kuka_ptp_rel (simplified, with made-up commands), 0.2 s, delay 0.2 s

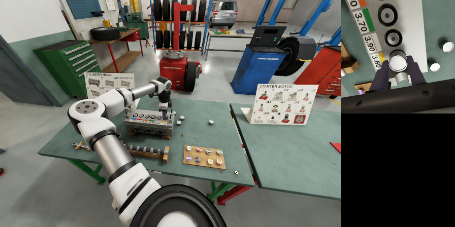R joints -59 102 99 93 79 80 57, 774 123 954, 0 0 -100, 100 0 0, 34. Torso joints 682. Base. Camera 252 11 1477, 71 10 -69, 14 -99 0

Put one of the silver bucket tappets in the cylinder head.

PTP_REL {A1 0.00, A2 -0.52, A3 0.56, A4 0.14, A5 0.56, A6 -0.59, A7 -0.13}
GRIP(0.0)
